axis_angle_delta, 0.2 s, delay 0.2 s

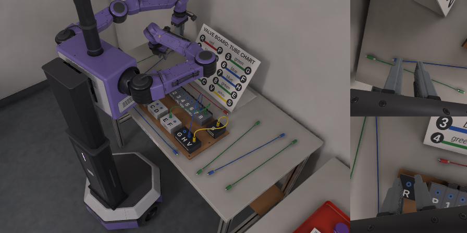R 443 -8 993, 36 9 -93, 23 -97 0, 23. L 657 57 994, 0 3 -100, -100 -1 -1, 23. Base. Camera -514 -949 2045, 48 44 -76, 66 -76 -2

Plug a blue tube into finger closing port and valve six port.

right position: -0.1 -0.1 0.1; rotation: 0.29 -0.96 0.01 0.2
left position: -0.2 -0.1 0.1; rotation: 0.50 -0.86 -0.13 0.2
base: 3.9 0.2 5.6
